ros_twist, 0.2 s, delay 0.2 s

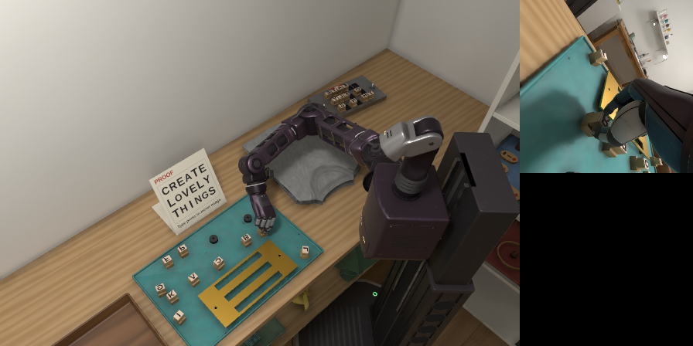R 390 -106 37, 16 30 -94, -59 79 15, 7, tips 13 24 104, 13 51 105, 5 37 56, -9 35 50, -18 34 45. Base. Camera 384 696 1246, 1 -65 -76, -100 -3 1

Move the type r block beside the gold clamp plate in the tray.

twist: {linear: {x: -0.001, y: 0.000, z: 0.017}, angular: {x: 0.00, y: 0.00, z: 0.00}}
gripper: {position: 0.006}
thumb: {thumb_x: -0.002, thumb_y: -0.024, thumb_z: 0.007}
index: {index_x: -0.003, index_y: 0.024, index_z: 0.008}
middle: {middle_x: 0.000, middle_y: 0.000, middle_z: 0.000}
ring: {ring_x: 0.000, ring_y: 0.000, ring_z: 0.000}
little: {little_x: 0.000, little_y: 0.000, little_z: 0.000}
cmd_vel: {linear: {x: 0.000, y: 0.000}, angular: {z: 0.00}}
